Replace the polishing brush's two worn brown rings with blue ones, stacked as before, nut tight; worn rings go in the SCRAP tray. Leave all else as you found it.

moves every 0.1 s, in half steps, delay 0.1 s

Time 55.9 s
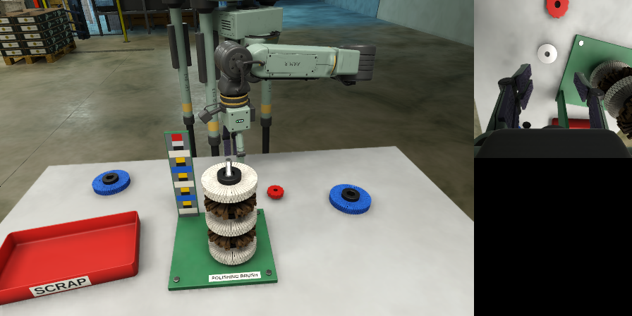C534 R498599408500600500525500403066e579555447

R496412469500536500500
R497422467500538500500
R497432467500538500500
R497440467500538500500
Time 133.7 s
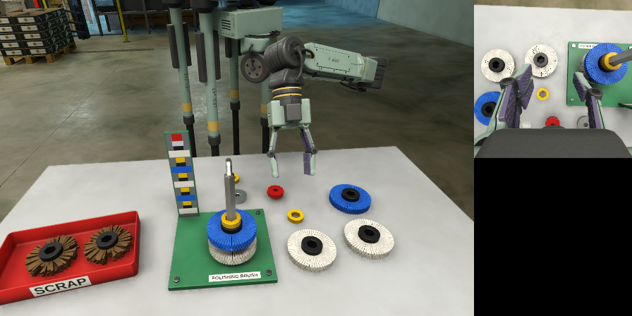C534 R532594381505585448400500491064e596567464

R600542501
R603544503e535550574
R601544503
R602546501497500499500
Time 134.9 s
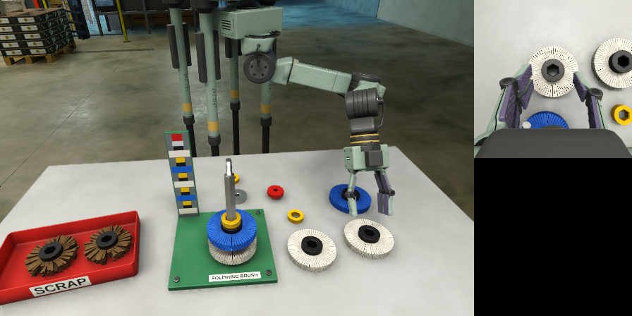C534 R575620378504584446400500492064e607588492

hold
R500510494498500501500
R501522487
R502534480
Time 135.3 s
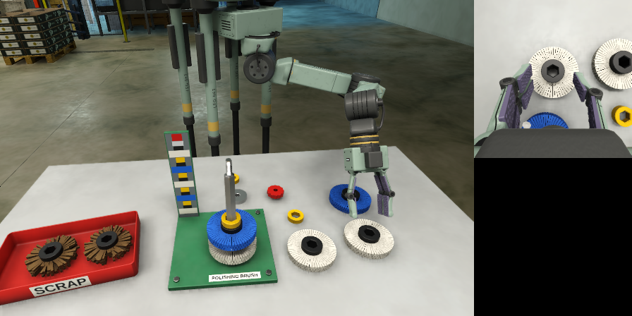C534 R575622377504584446400500492064e607589492

R501536476
R500530480
R501518487500498500460
R500508494500498500460
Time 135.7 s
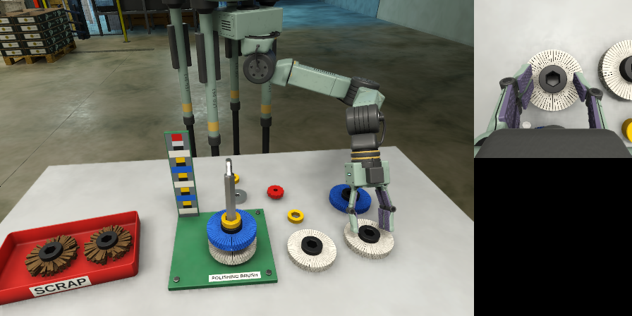C534 R576629372504584446400500492064e605592489

R499504498500500500460
R500502500500500500460
R500500500500500500460
R500502500500500500490
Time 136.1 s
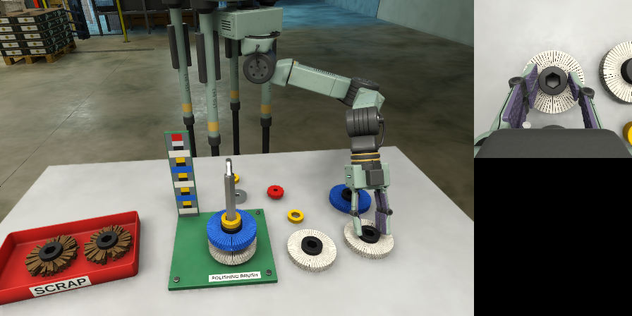C534 R576629372505584446400500491047e605592489

R500502500500500500490
R500502500500500500490
hold
hold
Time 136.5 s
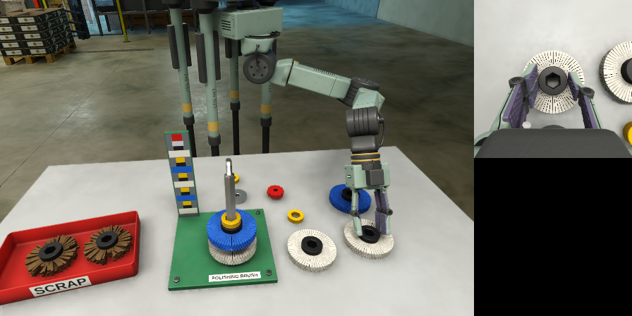C534 R576629372505584446400500491047e605592489

hold
R500488500
R500470500
R497442499
R495418498e503460486
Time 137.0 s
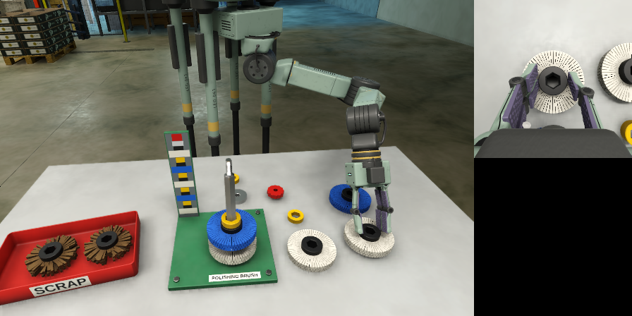C534 R576627372505584446400500491047e605590488

R487402499e500452480
R478396498e496446476
R467398499e495442472
R458400498500502500500e493440468
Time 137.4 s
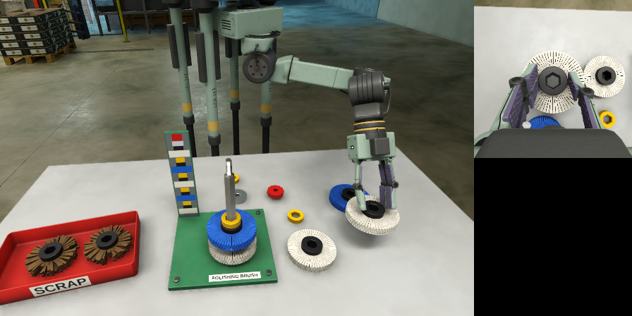C534 R573606372505584446400500491047e605580484

R450400495e486440462
R444400495e482440462
R433410495
R427418496500502500500
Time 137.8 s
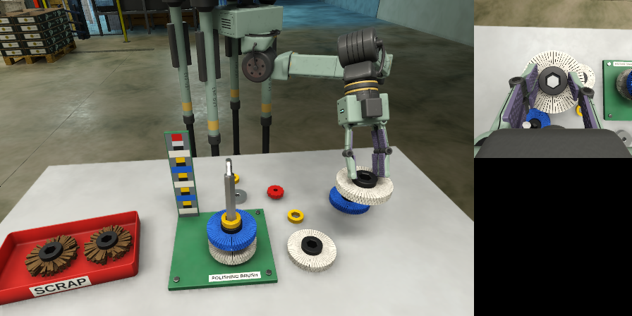C534 R562585371504584446400500492047e603567477

R420424495
R413434495
R404442493498502501500
R399454492e450460447
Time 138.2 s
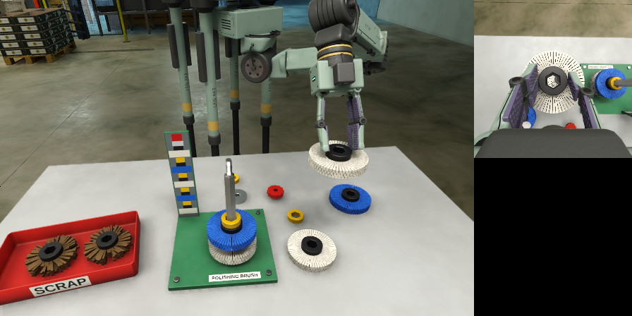C534 R545568370504584446400500493047e595554467

R396466494500502500500e445468447
R391476493500504500500
R388486492
R393492493
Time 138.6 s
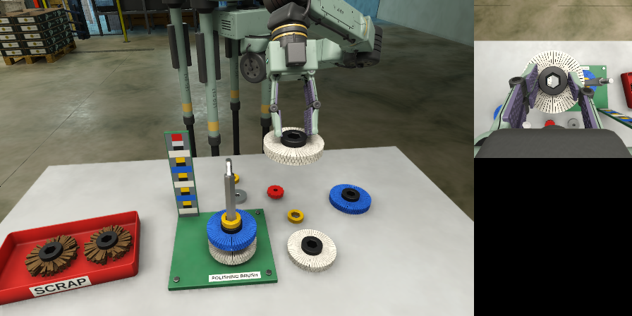C534 R522560368503584446400500495047e583546455

R398498495498502501500
R409502495
R433504495500502500500e457498470
R460502497
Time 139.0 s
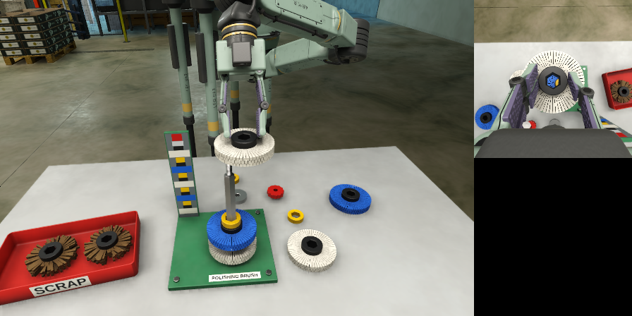C534 R500560366502584445400500496047e570540445

R482500499
hold
hold
hold
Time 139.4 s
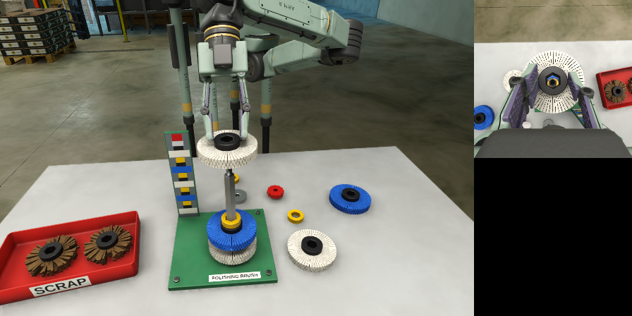C534 R495560366502584446400500496047e566540443

hold
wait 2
R501512502
R501524502
R502542499
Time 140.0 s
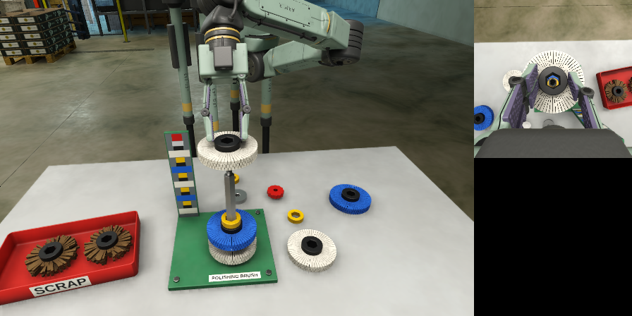C534 R495562366502584446400500496047e566541443

R502554499
R500552500
R500540500
R498538501
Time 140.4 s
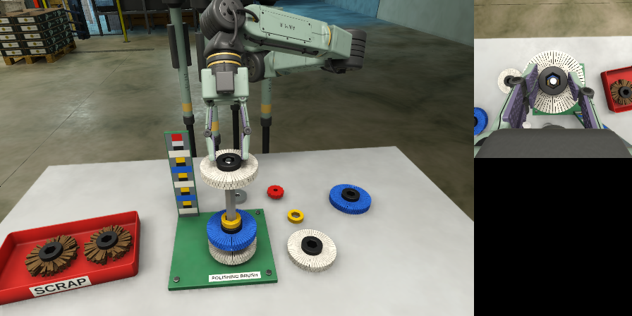C534 R495572366502584445400500496047e569545442

R500542500
R502556499e512534497
R501566502
R500570500
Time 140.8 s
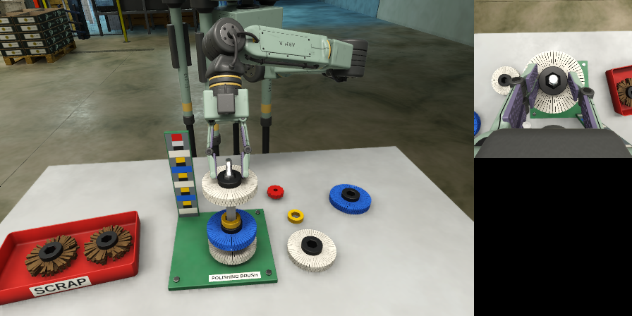C534 R495583366502584446400500496047e570551442

R500566500
R500560500
R500550500
R500534500
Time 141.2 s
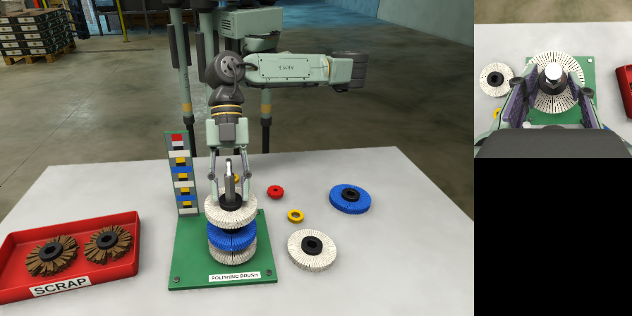C534 R495597366502584445400500496047e572557442

R501518502
R501510502
R500506500500502500516
hold
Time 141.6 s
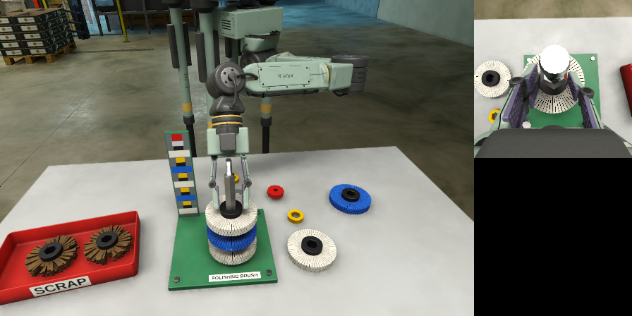C534 R495601366502584445400500497047e573560442

R500502500500500500500
hold
hold
hold
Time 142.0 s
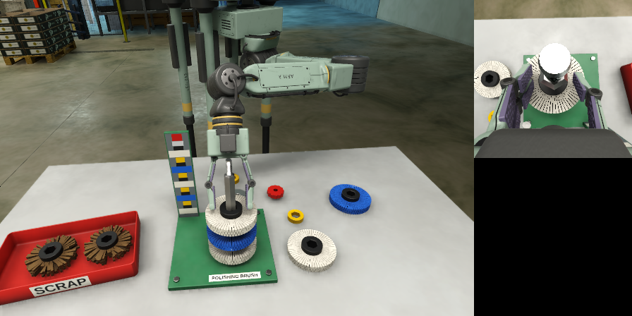C534 R495601366502584445400500497063e573560442

R499490507e503504501
R500476515
R500454530
R500434541
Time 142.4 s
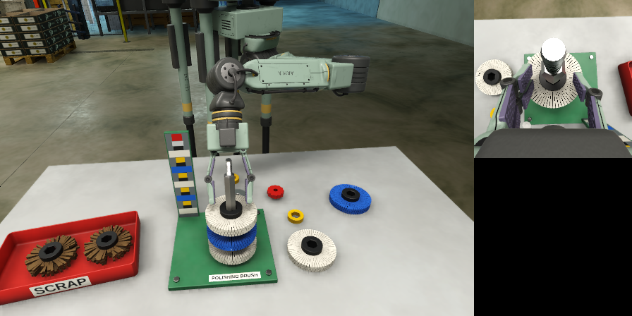C534 R495598368502584445400500497063e573560442

R502426551
R505430554
R520456552
R536492546503498501495e536506528
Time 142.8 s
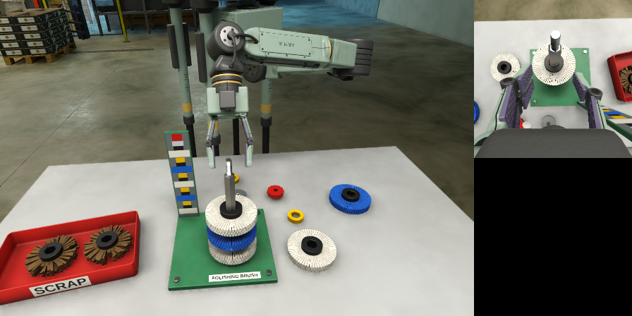C534 R496583379502583445400500497063e576551446

R556528540
R569556536504498498500
R574568536
R574572538504500500500
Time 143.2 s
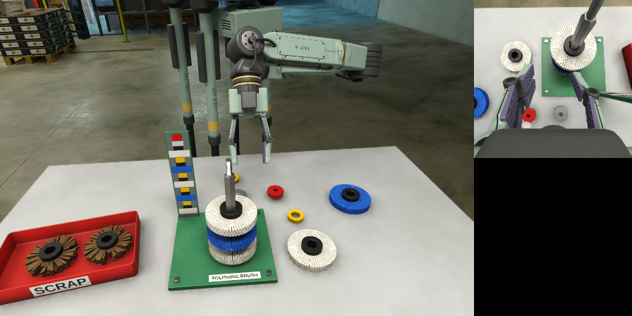C534 R508590388503584446400500496058e586555454

R576572536e557556569
R576570536504498500500e555556575
R574570536e548548579
R572572533504498498500e541546578
